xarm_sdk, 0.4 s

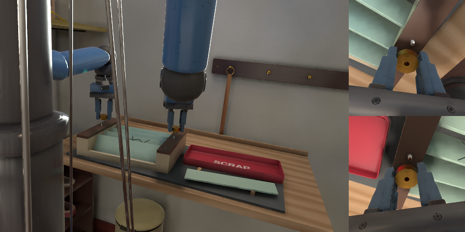R 463 -150 116, 0 0 -100, -41 91 0, 31. L 484 130 114, 0 0 -100, -27 96 0, 31. Base. Camera -401 -285 390, 95 16 -26, 19 -98 9
right.set_servo_cartesian([463.4, -149.7, 115.6, -179.9, -0.1, -155.9])
right.set_gripper_position(282)
left.set_servo_cartesian([484.1, 130.1, 114.2, -179.9, 0.0, -164.2])
left.set_gripper_position(277)
base.move(0.0, 0.0, 0.0)

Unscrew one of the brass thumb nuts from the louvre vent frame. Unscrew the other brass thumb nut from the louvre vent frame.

right.set_servo_cartesian([474.3, -150.4, 108.1, -180.2, 0.1, -181.4])
right.set_gripper_position(2)
left.set_servo_cartesian([494.9, 129.1, 106.2, -179.6, 0.3, -182.6])
left.set_gripper_position(0)
